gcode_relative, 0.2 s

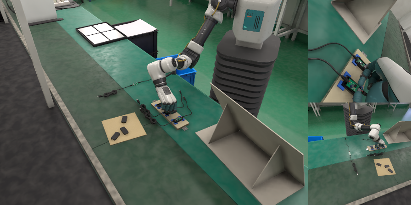R 557 -257 20, 16 -4 -99, 44 90 3, 6, tips 18 29 106, 19 56 108, 6 44 64, -10 42 57, -22 41 52. Base. Camera 1420 103 810, -71 -35 -61, -44 90 -1

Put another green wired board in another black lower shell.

G91 G1 X-2.3 Y1.6 Z-1.2 A0.0 B0.0 C0.0 S1.9
